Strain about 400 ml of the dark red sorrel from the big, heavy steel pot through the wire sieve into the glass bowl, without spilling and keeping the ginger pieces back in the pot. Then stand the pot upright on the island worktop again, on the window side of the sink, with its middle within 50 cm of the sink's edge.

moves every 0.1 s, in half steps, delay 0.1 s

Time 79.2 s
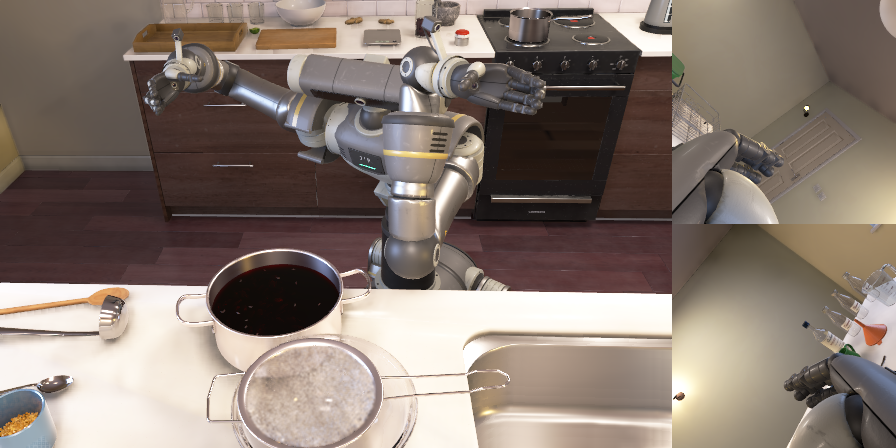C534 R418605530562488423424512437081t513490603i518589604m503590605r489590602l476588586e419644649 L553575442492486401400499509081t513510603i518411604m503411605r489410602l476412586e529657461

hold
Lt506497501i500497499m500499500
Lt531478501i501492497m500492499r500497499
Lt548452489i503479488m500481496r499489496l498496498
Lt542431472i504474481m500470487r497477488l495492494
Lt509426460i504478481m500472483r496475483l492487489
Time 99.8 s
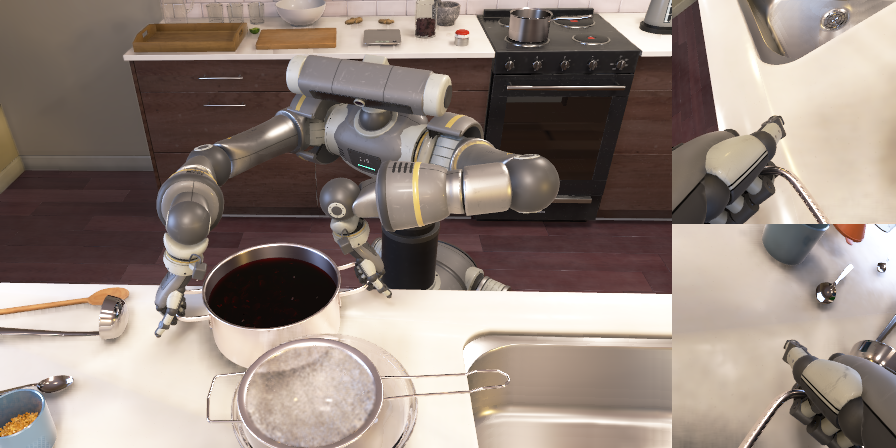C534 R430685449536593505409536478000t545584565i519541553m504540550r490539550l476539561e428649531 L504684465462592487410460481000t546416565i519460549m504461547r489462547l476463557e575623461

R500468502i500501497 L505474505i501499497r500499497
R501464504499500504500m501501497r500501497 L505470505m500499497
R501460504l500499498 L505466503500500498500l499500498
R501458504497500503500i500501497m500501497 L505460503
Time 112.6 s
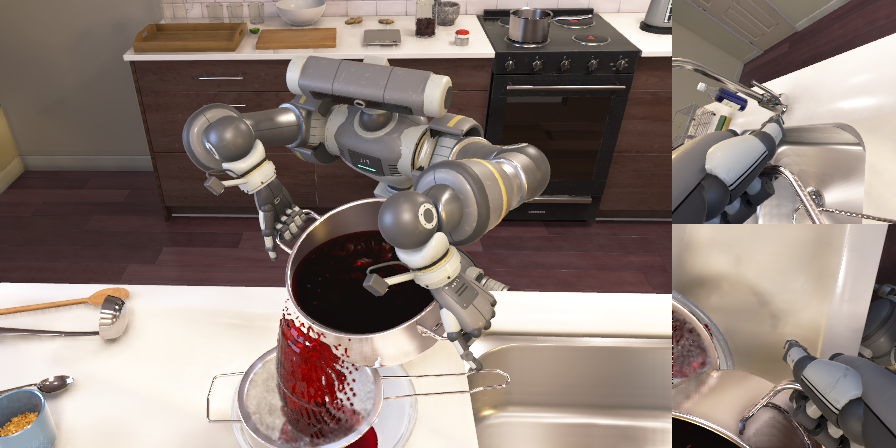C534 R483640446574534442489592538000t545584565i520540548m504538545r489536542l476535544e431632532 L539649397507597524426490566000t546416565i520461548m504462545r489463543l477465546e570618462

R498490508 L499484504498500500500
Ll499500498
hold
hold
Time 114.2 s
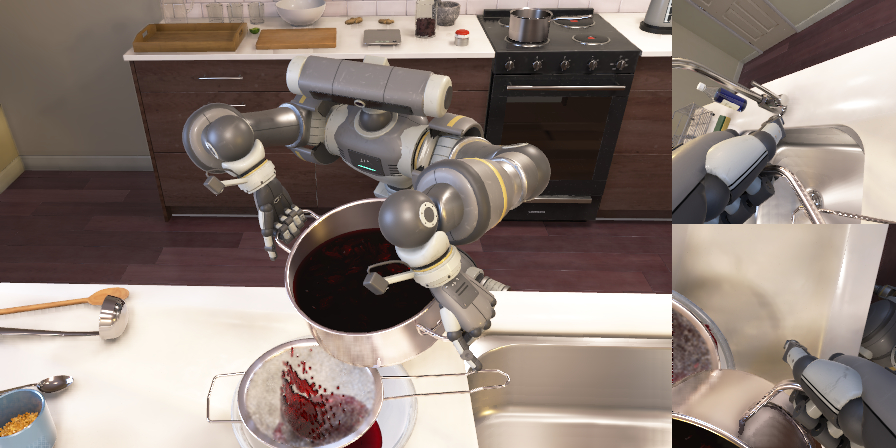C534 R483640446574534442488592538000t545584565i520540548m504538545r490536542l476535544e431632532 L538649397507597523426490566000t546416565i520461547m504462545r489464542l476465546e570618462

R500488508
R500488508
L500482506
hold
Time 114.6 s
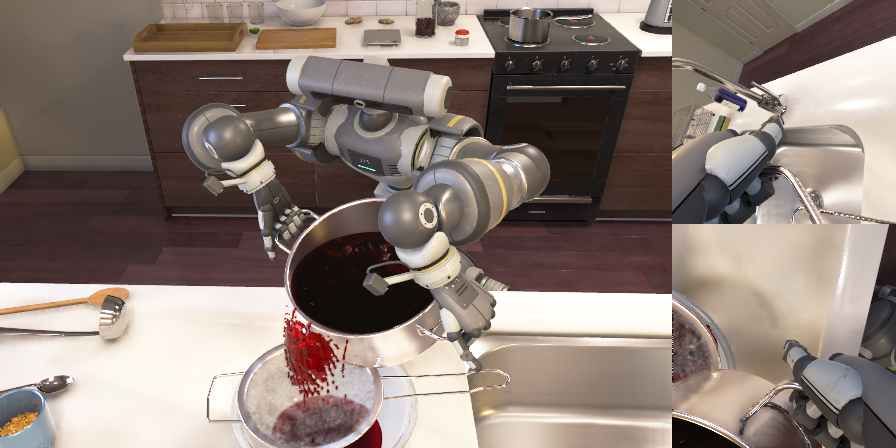C534 R483640446574534442488592538000t545584565i520540548m504538545r490536542l476535544e431632532 L538649397507597523426490566000t546416565i520461547m504462545r489464542l476465546e570618462

hold
hold
L502484507500500498500
hold
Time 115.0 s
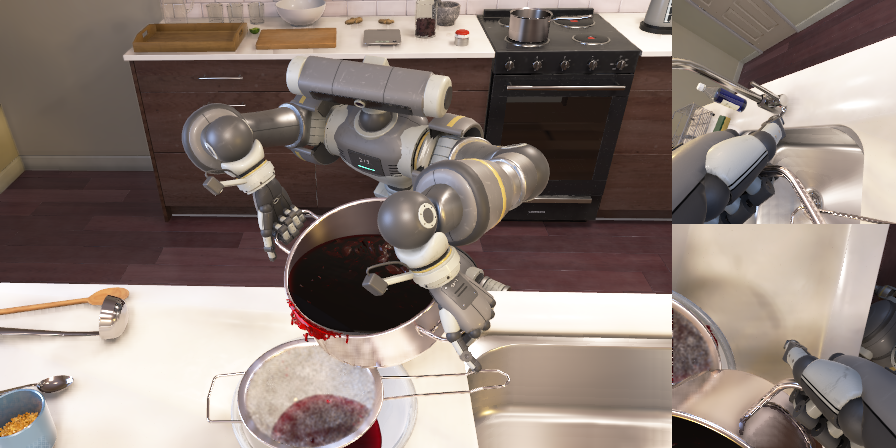C534 R483640446574534442488592538000t545584565i520540548m504538545r490536542l476535544e431632532 L538649397507597523426490566000t546416565i520461548m504462545r489464542l476465546e570618462

R500490508505500503500 L501484504
hold
hold
hold
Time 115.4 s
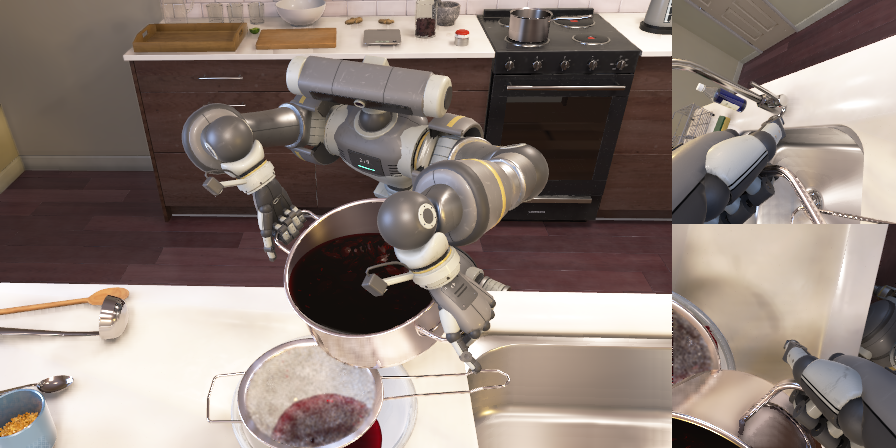C534 R483640445574534442488591539000t545584565i520540548m504538545r490536542l476535544e431632532 L538649397507597523426489566000t546416565i520461547m504462545r489464542l476465546e570618462

hold
L500484506499498498500
hold
R500488508504500501500 L500484506500500498500
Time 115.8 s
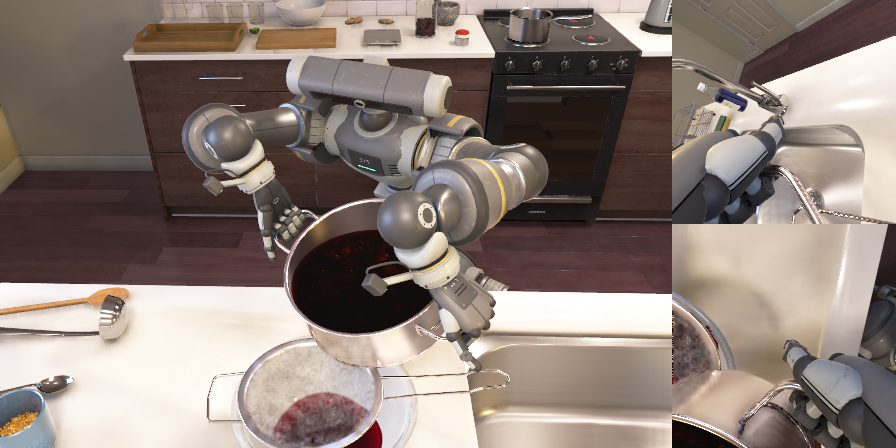C534 R483640445574534442488591539000t545584565i520540548m504538545r490536542l476535544e431632532 L538649397507597523425490566000t546416565i520461547m504462545r489464542l476465546e569618462

R500488508506500501500
R500488508506500501500 L501482504501500496500
L501484504
R500490508
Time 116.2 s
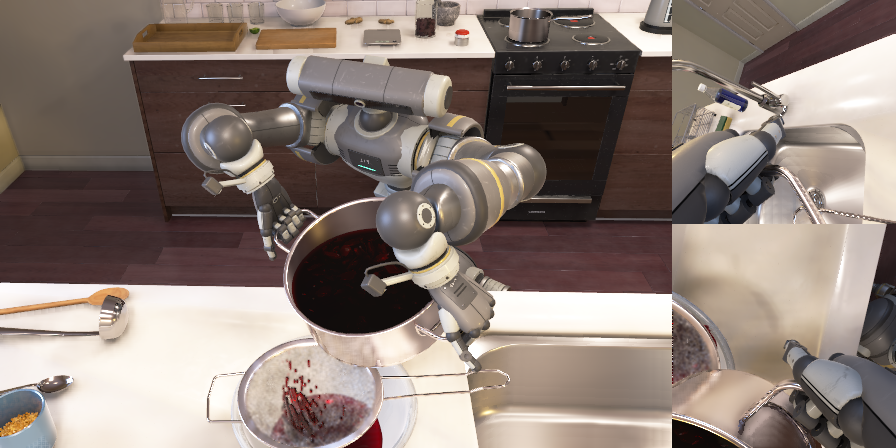C534 R483640445574534442489591539000t545584565i520540548m504538545r490536542l476535544e431632531 L538648397508597524426490566000t546416565i520461547m504462545r489464542l476465546e569618462

hold
hold
hold
L500486506498498500500
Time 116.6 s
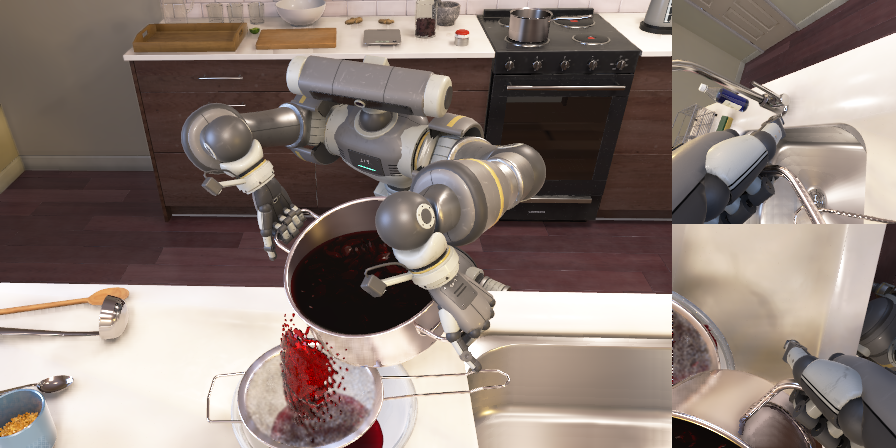C534 R483640445574534442490591540000t545584565i520540548m504538545r490536542l476535544e431632531 L538648397509597524426490566000t546416565i520461547m504462545r489464542l476465546e568618462

R501492511503500505500 L502486507498498501500
R505492512500500506500 L504486507498500501500
R505492514500500508500 L506486510495500503500
R505492514498498508500 L505488512493500504500
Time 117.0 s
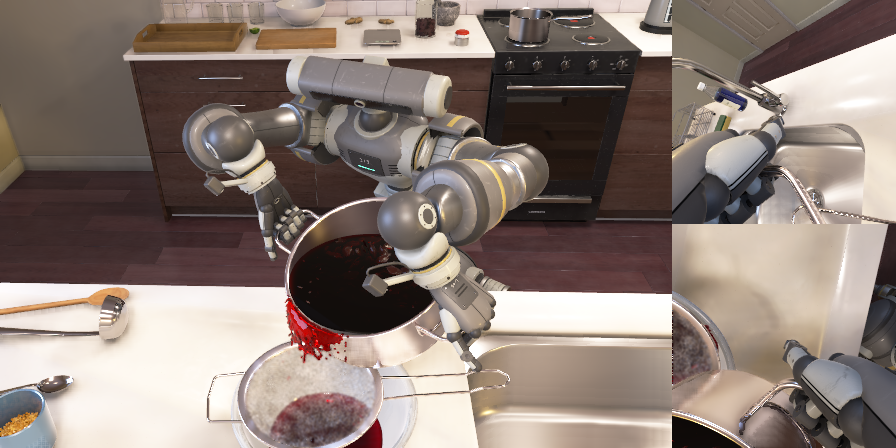C534 R483640446574534441488592538000t545584565i520540548m504538545r490536541l476535544e431632532 L538649397507597523426490566000t546416565i520461548m504462545r489464542l476465546e570618462

R506494516498498508500 L505490512493500504500
R508496517498500510500 L506490510493500504500
R508496517498500510500 L508492510492498506500
R507494514496500509500 L508490510492498506500
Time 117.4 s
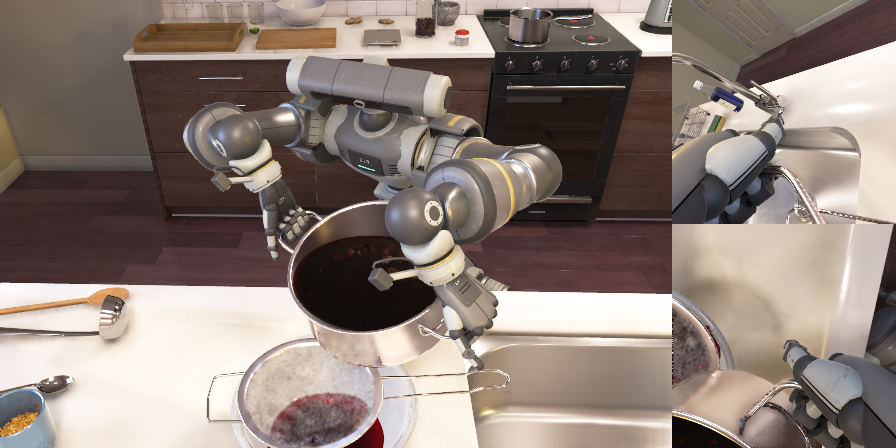C534 R484641447572534440484593534000t545584565i520540548m504538545r490536541l476535544e429632533 L539650398503598518426490567000t546416565i520461548m504462545r489464542l476465545e575619463

R507496514498500510500 L508490510493500504500
R505496514498500510500 L506490510493500504500
R505494514498498508500 L506490510495500505500
R505492514500498508500 L506488510495500503500
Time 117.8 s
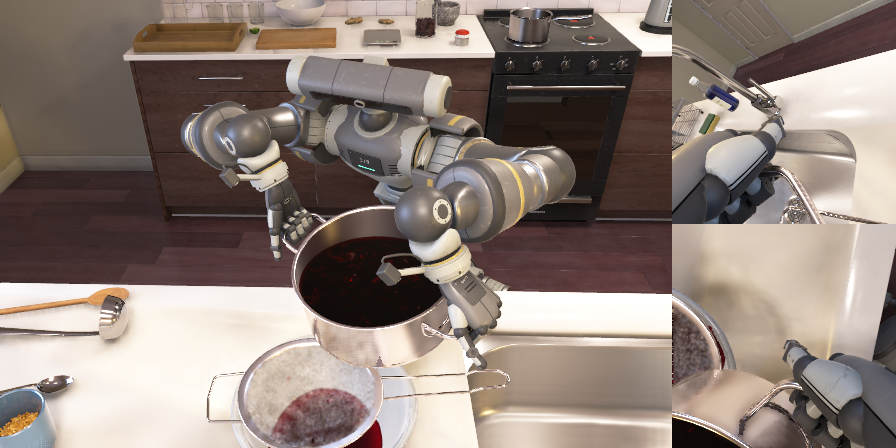C534 R486643448571534438480594529000t545584565i520540548m504538545r490536541l476535544e427632535 L540652399498599513427490567000t546416565i520461548m504462545r489464542l476465546e581620463

R503492513502500507500 L504486509496498501500e507494506
R501492511501500504500 L502486507e505492505
R501492511501500504500 L502486507498500500500l500500498e501492504
hold
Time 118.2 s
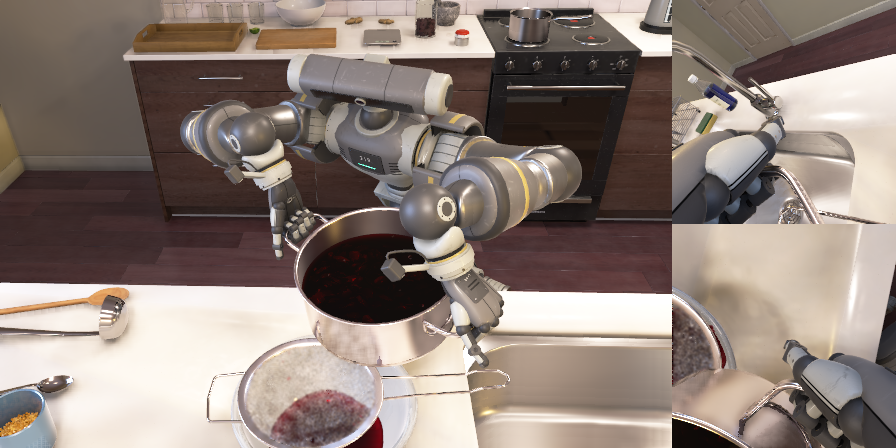C534 R486643449570534437478594526000t545584565i520540548m504538545r490536541l476535544e427632536 L541652399496599510427490567000t546416565i520461547m504462545r489464542l476465546e584620464

hold
Rr500501498l499500499
hold
hold
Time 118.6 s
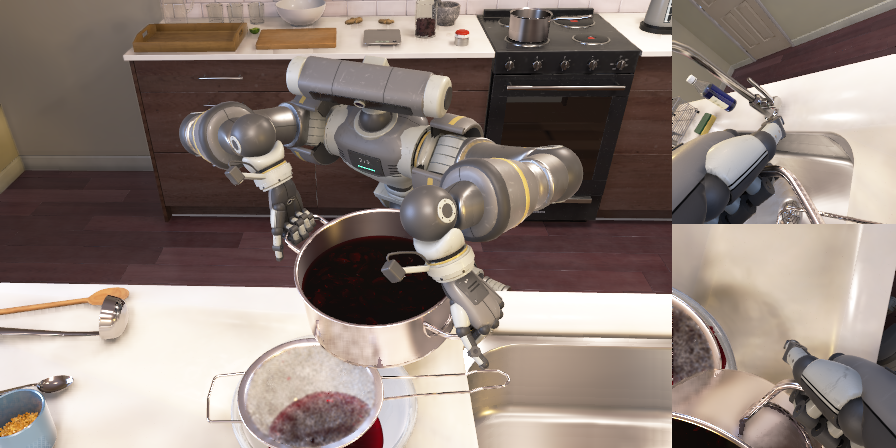C534 R486643449570534437478594526000t545584565i520540548m504538545r490536541l476535544e426632536 L541652399495599510427490567000t546416565i520461547m504462545r489464542l477465545e584620464

hold
R499492506
hold
hold
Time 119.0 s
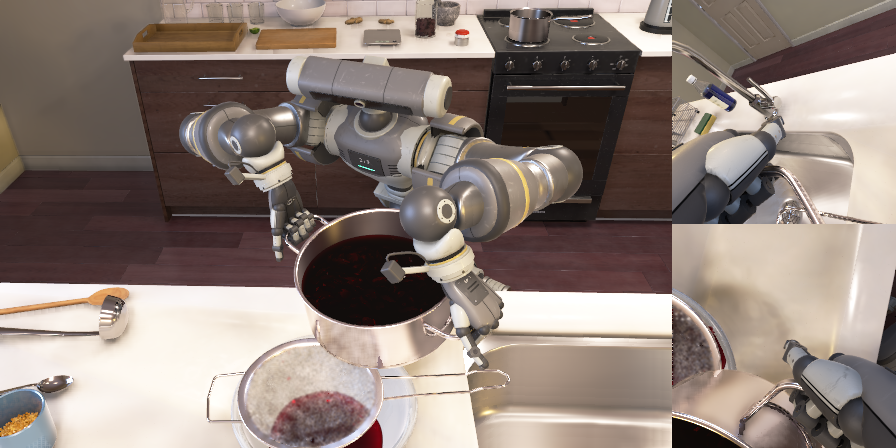C534 R486644449570534437478594527000t545584565i520540548m504538545r490536541l476535544e426632536 L540653399496599510427490567000t546416565i520461548m504462545r489464542l477465545e584620464

hold
hold
hold
hold
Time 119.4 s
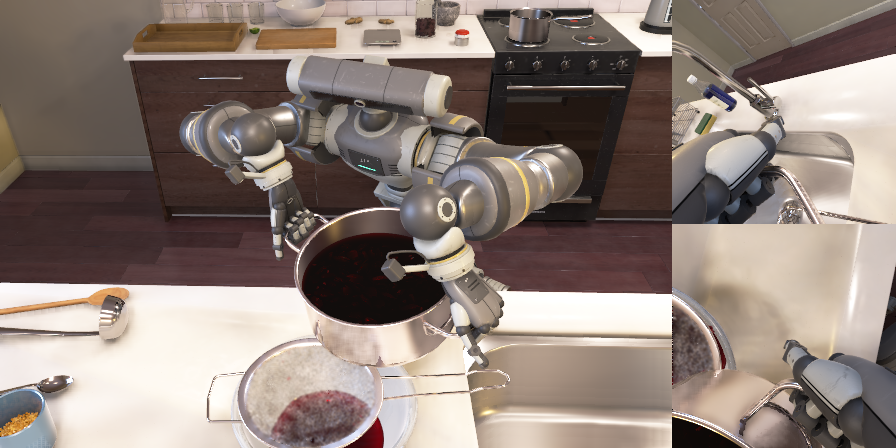C534 R486643449570534437478594526000t545584565i520540548m504538545r490536541l476535544e426632536 L541652399496599510427490567000t546416565i520461548m504462545r489464542l477465545e584620464

hold
hold
hold
hold
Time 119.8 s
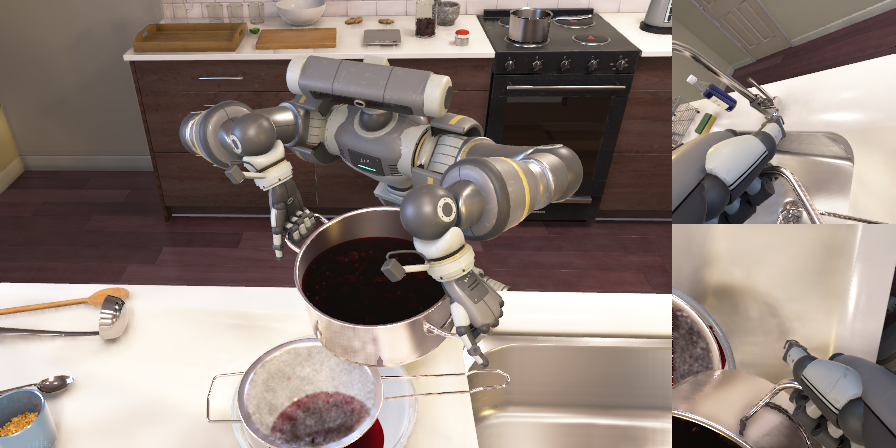C534 R486643449570534437478594526000t545584565i520540548m504538545r490536541l476535544e426632536 L541652399496599510427490568000t546416565i520461548m504462545r489464542l477465544e584620464

hold
hold
hold
hold
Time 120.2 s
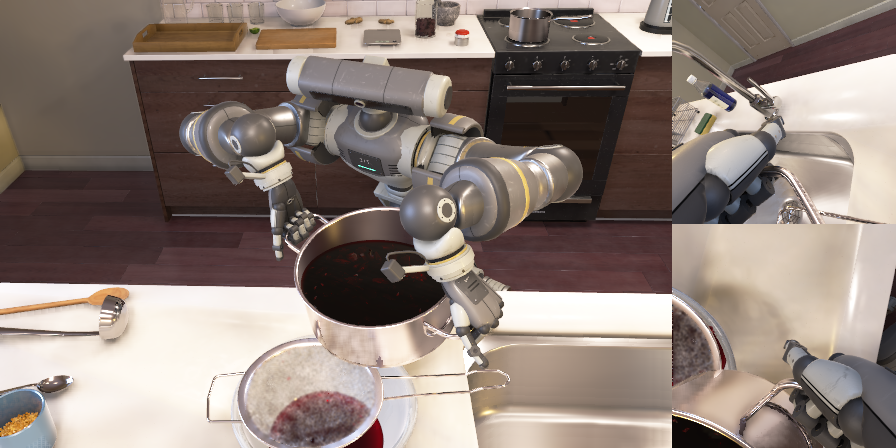C534 R486643449570534437478594526000t545584565i520540548m504538545r490536541l476535544e426632536 L541652399496599510427490567000t546416565i520461548m504462545r489464542l477465544e584620464

hold
hold
hold
hold
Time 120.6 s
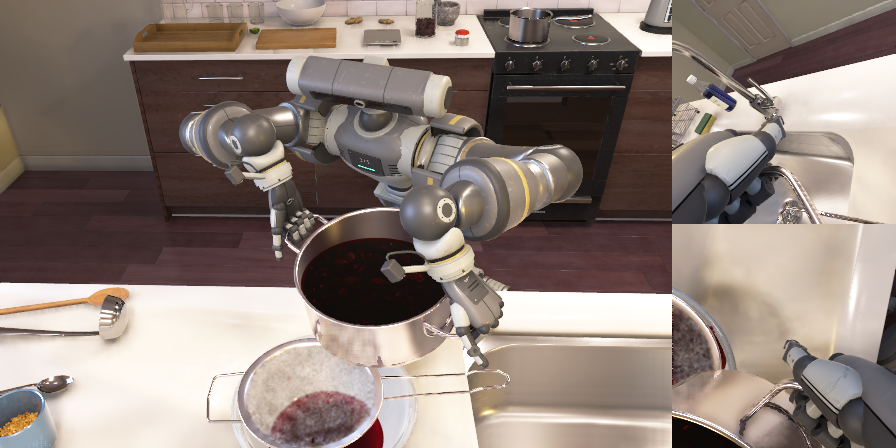C534 R486643449570534437478594526000t545584565i520540548m504538545r490536541l476535544e426632536 L540652399496599510427490567000t546416565i520461548m504462545r489464542l477465544e584620464

hold
hold
hold
hold
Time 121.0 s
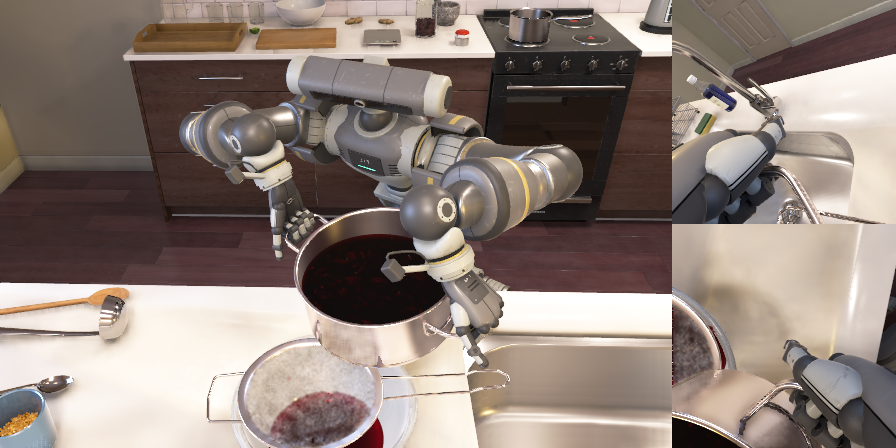C534 R486643449570534437478594526000t545584565i520540548m504538545r490536541l476535544e426632536 L540652399496599510427490567000t546416565i520461548m504462545r489464542l477465545e584620464

hold
hold
hold
hold
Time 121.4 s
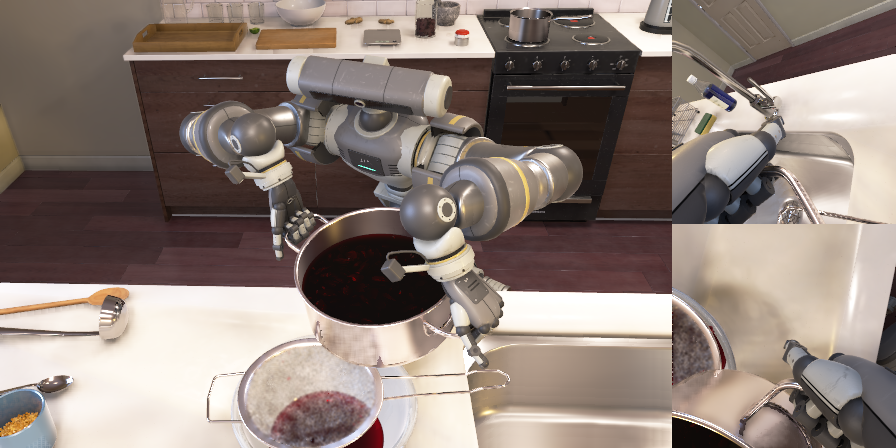C534 R486643449570534437478594526000t545584565i520540548m504538545r490536541l476535544e426632536 L541652399496599510427490567000t546416565i520461548m504462545r489464542l477465545e584620464

hold
hold
hold
hold
